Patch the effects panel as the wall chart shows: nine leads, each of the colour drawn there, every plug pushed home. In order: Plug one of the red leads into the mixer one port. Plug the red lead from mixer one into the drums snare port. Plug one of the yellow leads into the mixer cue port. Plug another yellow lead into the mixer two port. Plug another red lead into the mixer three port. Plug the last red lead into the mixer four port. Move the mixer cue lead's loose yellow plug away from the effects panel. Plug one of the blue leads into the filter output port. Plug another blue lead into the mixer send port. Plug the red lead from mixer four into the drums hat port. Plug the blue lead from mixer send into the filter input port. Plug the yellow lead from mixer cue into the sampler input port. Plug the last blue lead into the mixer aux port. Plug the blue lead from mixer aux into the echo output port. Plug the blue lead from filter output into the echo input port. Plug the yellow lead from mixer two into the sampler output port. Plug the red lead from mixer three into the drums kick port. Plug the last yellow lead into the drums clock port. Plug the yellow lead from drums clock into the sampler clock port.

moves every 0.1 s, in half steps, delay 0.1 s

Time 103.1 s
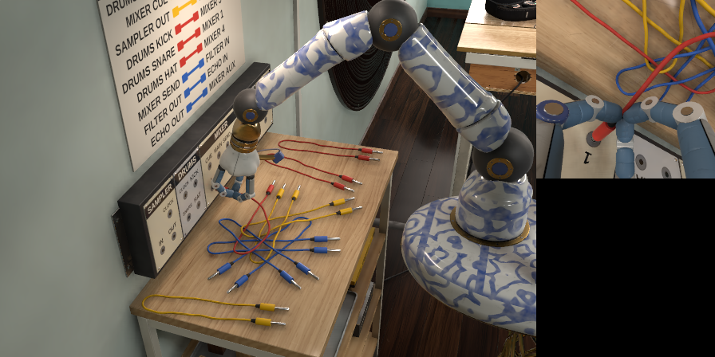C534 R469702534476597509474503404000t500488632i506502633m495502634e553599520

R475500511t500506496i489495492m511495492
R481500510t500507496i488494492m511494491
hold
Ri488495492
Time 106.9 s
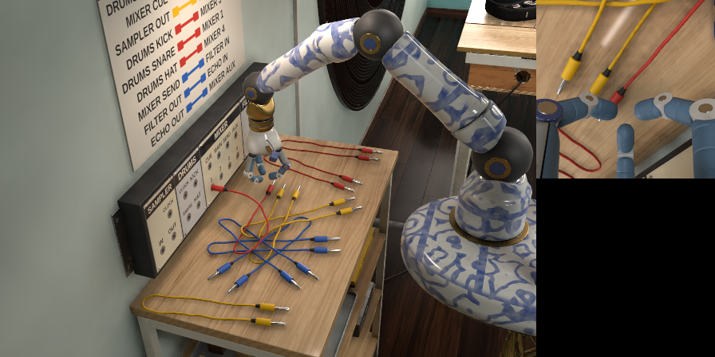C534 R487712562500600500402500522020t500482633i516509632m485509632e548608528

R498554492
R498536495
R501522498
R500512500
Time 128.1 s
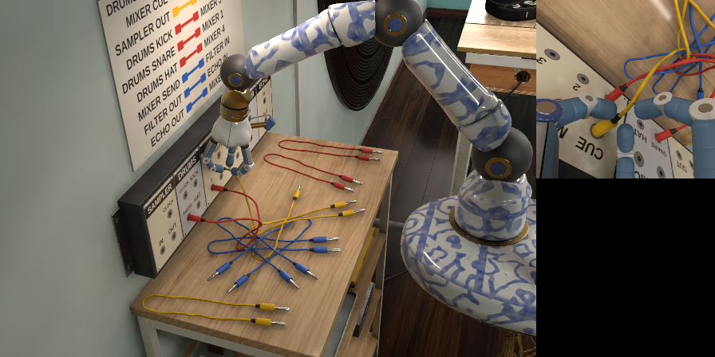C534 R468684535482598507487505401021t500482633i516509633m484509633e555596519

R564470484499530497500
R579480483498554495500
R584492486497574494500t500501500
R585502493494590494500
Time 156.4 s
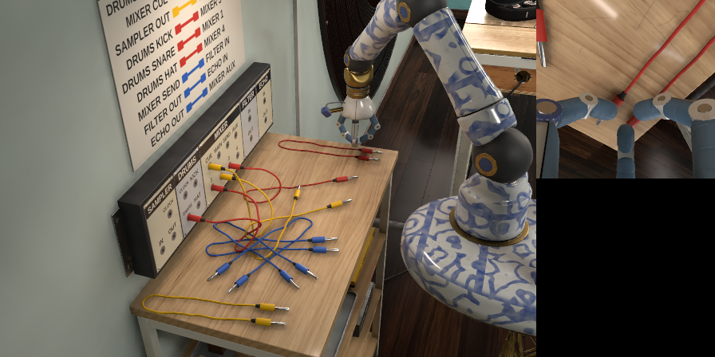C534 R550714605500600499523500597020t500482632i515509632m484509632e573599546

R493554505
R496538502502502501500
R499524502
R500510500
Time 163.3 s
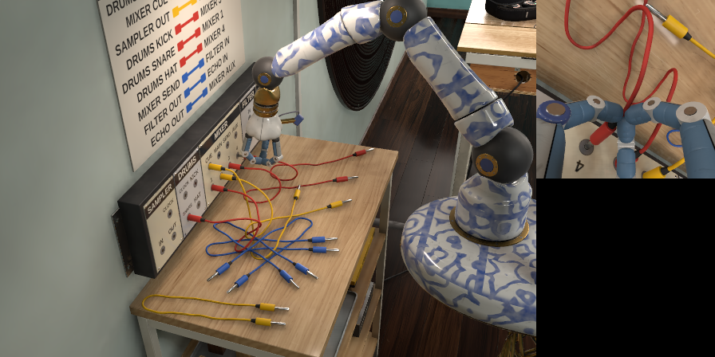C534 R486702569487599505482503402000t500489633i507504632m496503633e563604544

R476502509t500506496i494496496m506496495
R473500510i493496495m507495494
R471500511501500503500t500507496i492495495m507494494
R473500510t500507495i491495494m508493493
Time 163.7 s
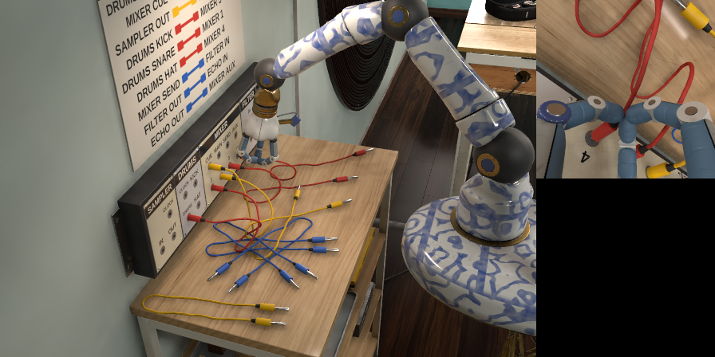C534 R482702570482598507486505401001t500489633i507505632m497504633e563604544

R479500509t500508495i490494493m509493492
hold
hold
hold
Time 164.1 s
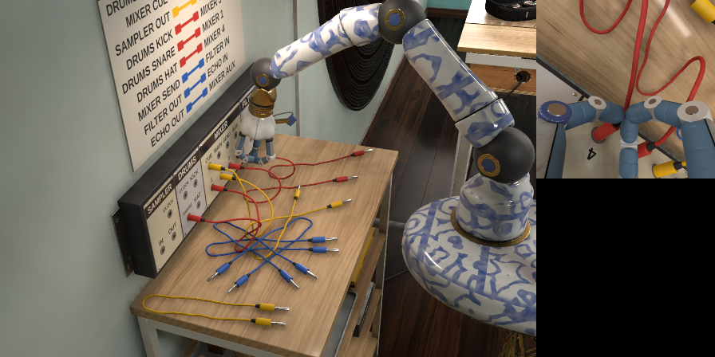C534 R480702571481598508485505401001t500490633i509504632m498506632e561606544

hold
hold
hold
hold
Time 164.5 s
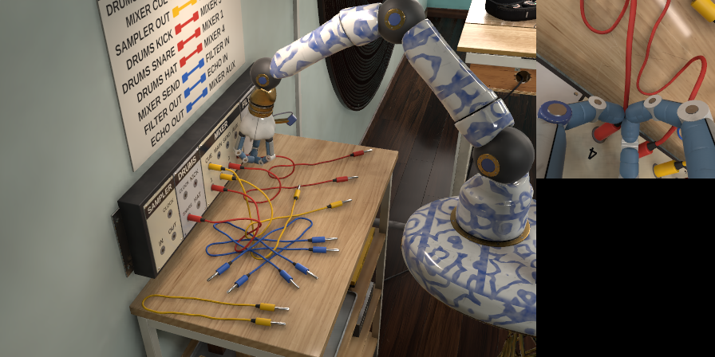C534 R480702571481598508485505401001t500490633i509504632m499506632e561606544

hold
R492500502m507492492
R498500499t500504497i492497496m503495495
R499502497t500498498i500502498m495500498
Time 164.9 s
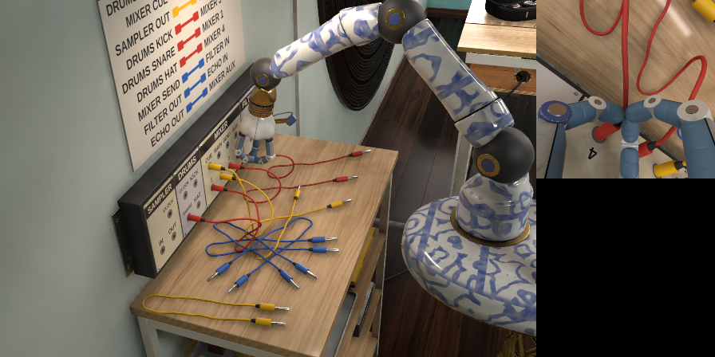C534 R480701571481598508485505401002t500490633i509503632m499506632e562605544

R499500497t500493500i505505500m488504500
R504494498498500499500t500493500i506506501m487504500
R509486496i506505502m489502502
R512480495500502500500i504502501m495500501
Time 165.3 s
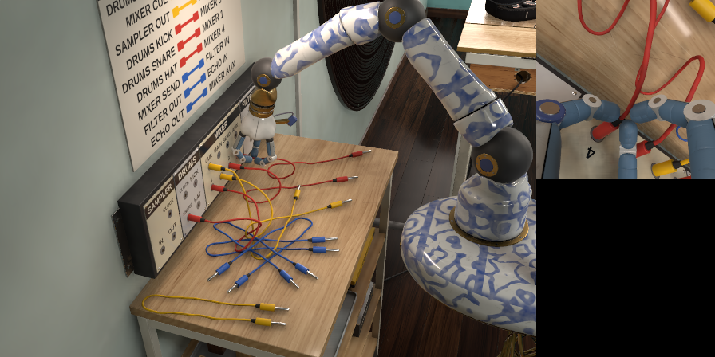C534 R480701571481598508486505401014t500484632i513507632m489509632e562604544

R515478495500506500500i501500500
R527474490498520496500
R539468483497538494500
R549470479495562493500t500501500
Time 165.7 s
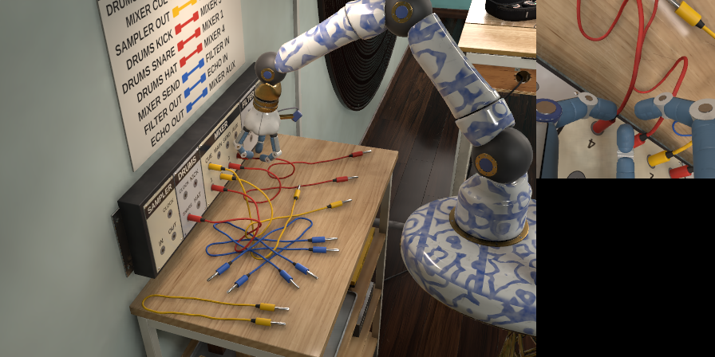C534 R484697569482598508479504402020t500482632i516509633m484509633e565600542

R552478477493580492500
R555486476490590490500
R556492474489594491500
R557500473488596493500
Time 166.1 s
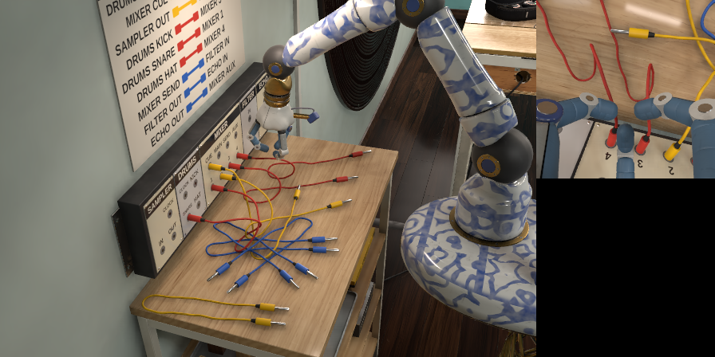C534 R495692565492599510433502425020t500483632i516509633m484509633e568593533

R553510472487594495500
R535522479486586497500
R519530488489574499500
R506528494491554500500
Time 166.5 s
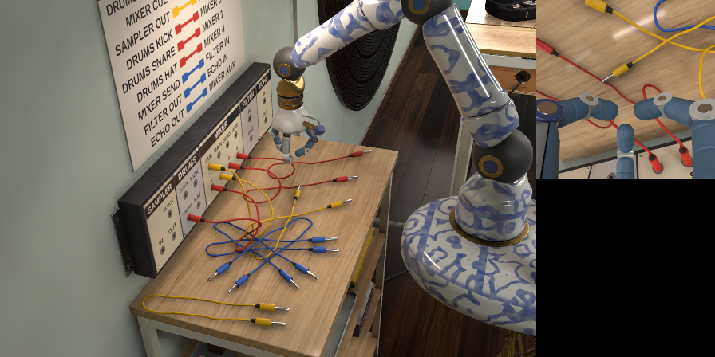C534 R505694559499600504402500482020t500483632i516509633m484509633e569590528

R501518498495534502500
R500508500497516501500
hold
hold
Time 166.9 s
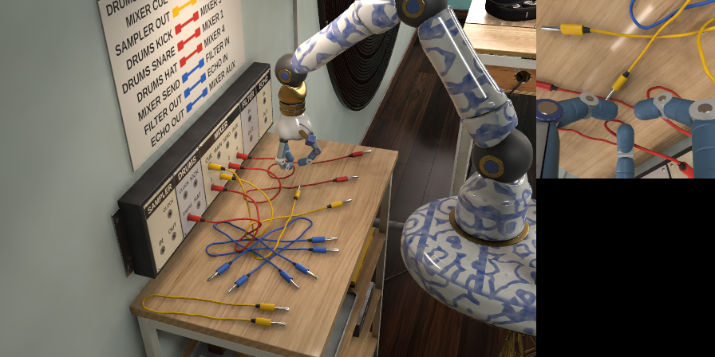C534 R506698558500600500401500511020t500483632i516509633m484509633e568592528

hold
R501514503500502500500t500494500i505503500m495503500
R502530505500504500500t500493500
R502552508500508500500
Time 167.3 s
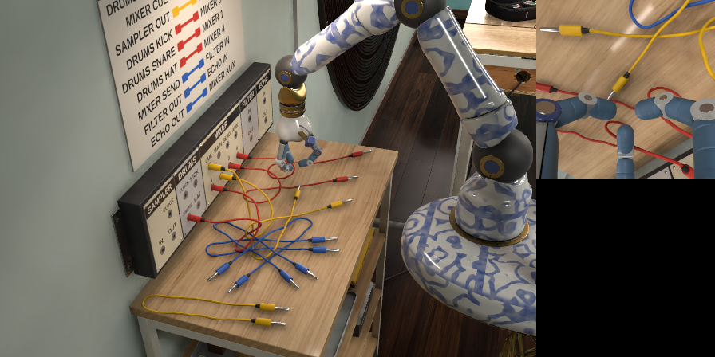C534 R506700559500600500401500512025t500479632i518510633m482510633e567592529

R502568508500510500500t500498500e476528526
R502578508500510500500
R502576508502510501500
R502566508
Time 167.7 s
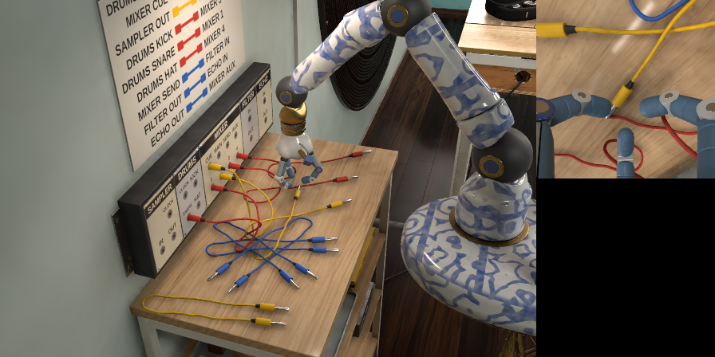C534 R506714561500600499402501518032t500476632i521512633m479512633e562598533

R502552504
R501536503
R500522500
R500510500500502500500
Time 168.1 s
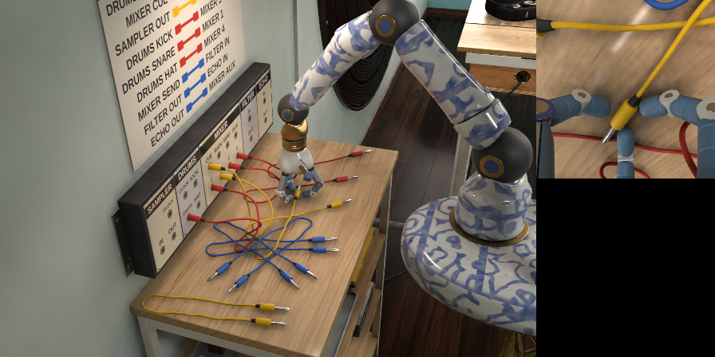C534 R507724562500600500402500520032t500476632i521512633m479512633e557603536

R500504500
hold
hold
R500504500t500506500i495498500m504497500
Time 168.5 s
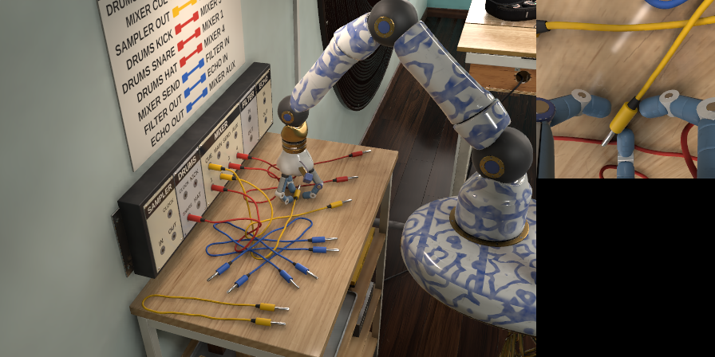C534 R507725562500600501402500521032t500476632i521512632m480512632e557604536

Ri492495500m508495500
Ri496498500m504498500
Rt500503500i496498500m504498500
Rt500500499i499499499m502499499
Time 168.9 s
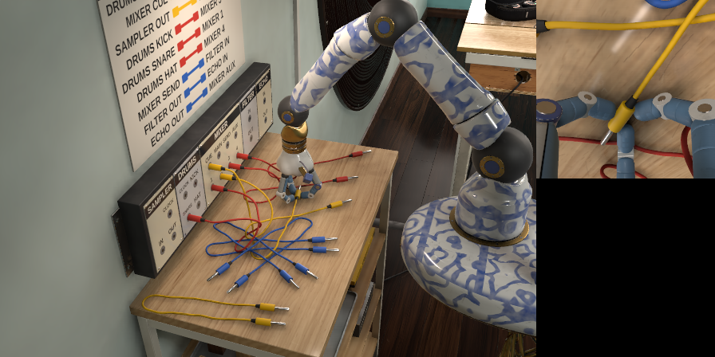C534 R507725562500600501402500521020t500481632i515509632m485509632e557604536

R500502500t500503498i494496497m506496497
Rt500506496i490494494m510494494
R500500500t500507497i491494494m510494494
R500494500t500508496i493495495m507494495
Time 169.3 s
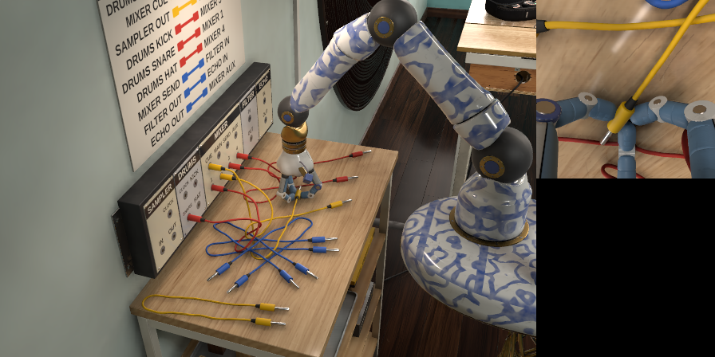C534 R507725562500600501402500521012t500482631i509507629m491508629e557604536

R501488498i495495497
R506478494t500509496m504495497
R509468489500502500500i495495497m505494497
R514466480500510500500
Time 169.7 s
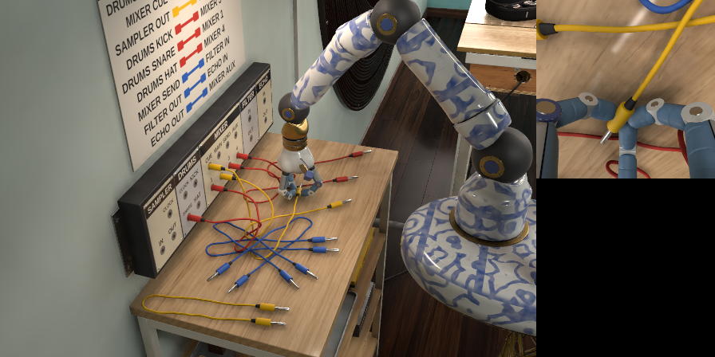C534 R507722561500600501402500521009t500482632i507507629m493507629e558602535

R518468473500518500500
R525474468498530499500m504495497
R527480465498542499500t500508496i496495497m503495498
R527486465498548499500t500507497i497496498m502496499
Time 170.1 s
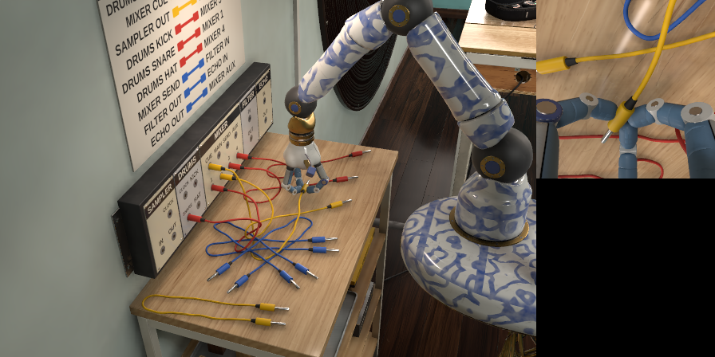C534 R511716555500600500407500537009t500482633i507507630m493507630e562596530

R526490462500550500500i498496498
R528494463500552500500t500506497m501496499
R529498461500552500500t500505497i499497499m500497499
R529504461498552499500i500497499m499497499
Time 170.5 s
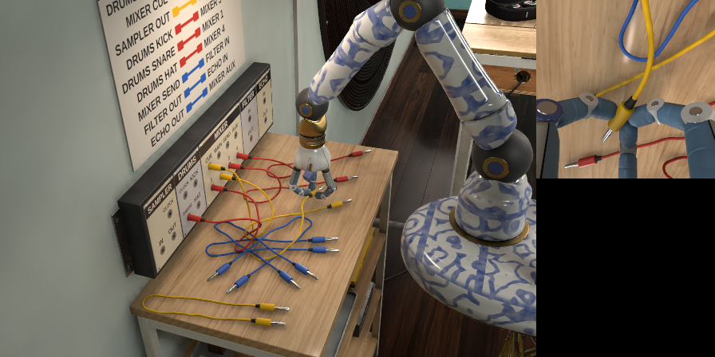C534 R517714547499600500427499568010t500482633i508507630m493507630e565591523

R528506463499550497500t500504498i501498500m499498500
R527510465499548497500m499498500
R525514464500546500500
R524522465500536500500
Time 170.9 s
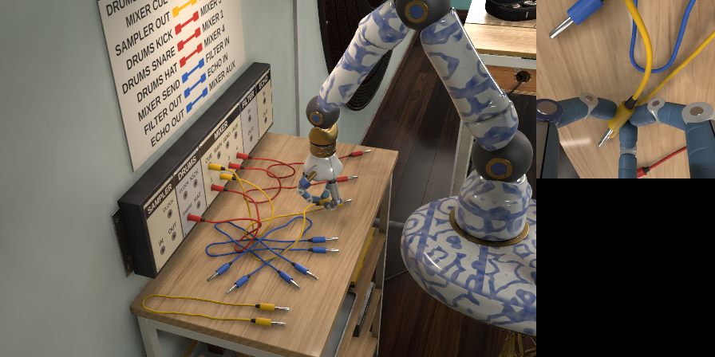C534 R523716540500600500455500589011t500482634i508508631m492508631e566589517

R521526471500526500500
R516530479
R511528488500506500500
R506520494
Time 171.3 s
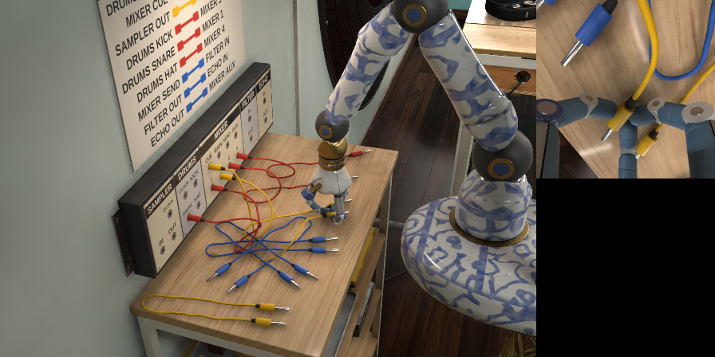C534 R527722534500600500470500595011t500482634i508508631m492508631e564589514

R502512497
hold
R500502500
hold
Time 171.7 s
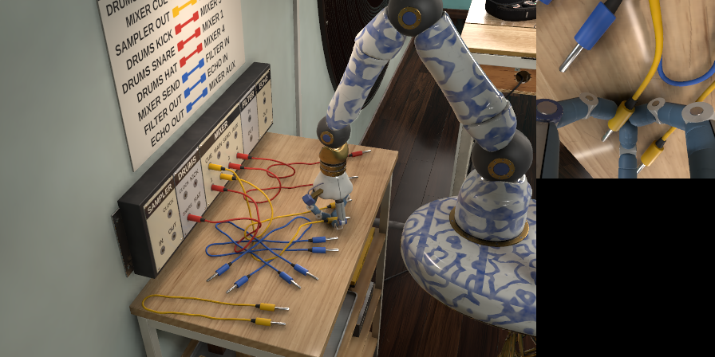C534 R527724534500600500471500596011t500482634i508508631m492508631e562590515

hold
Rt500503498
R500498500t500501499i500499500m500499500
R500496500t500499500i501500500m499500500
Rt500499500i501501500m499501500
R500496500t500498500i502501500m498501500
R500494500t500498500i503501500m497502500
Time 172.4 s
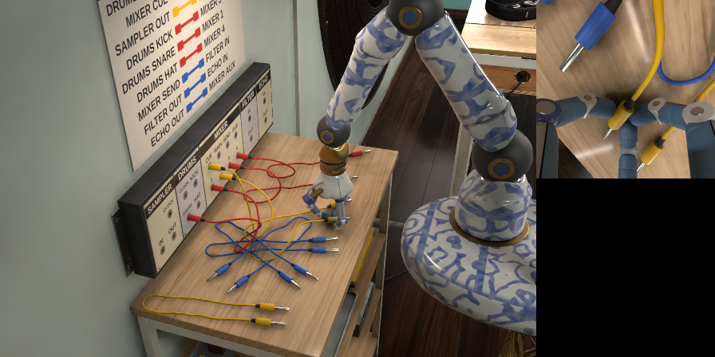C534 R527724534500600500471500596013t500480634i509508631m492508631e563590515

R500488500t500495499i507503500m493503500
R498480499t500495499i509504501m491503501
R497464494t500498499i508503501m492502501
R494448490500498500500m494501501
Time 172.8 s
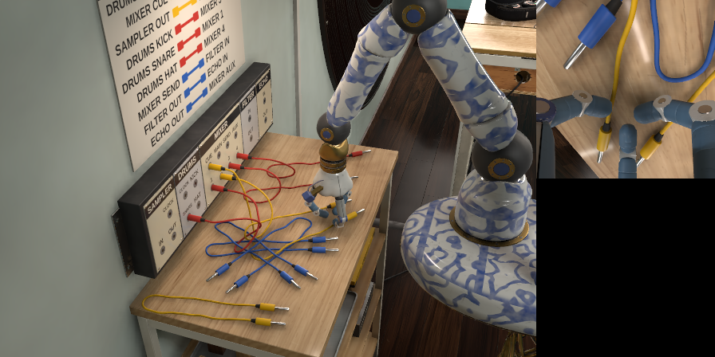C534 R527721534500600500471500596025t500476633i515511631m485511631e564589514

R490438481500492500500i503500501m497501501
R485436471498480499500
R478440462498458499500m499500501
R473444459500436500500
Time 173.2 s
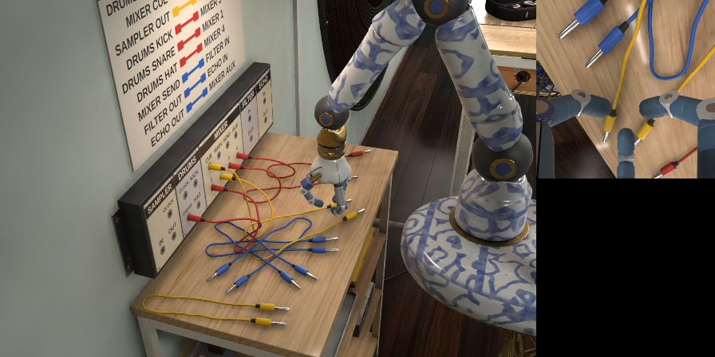C534 R525709530499600500464500593032t500476633i520512632m480512632e573584509

R468450454501418498500
R466456451501404498500
R461464448498398499500
R459468447498396499500
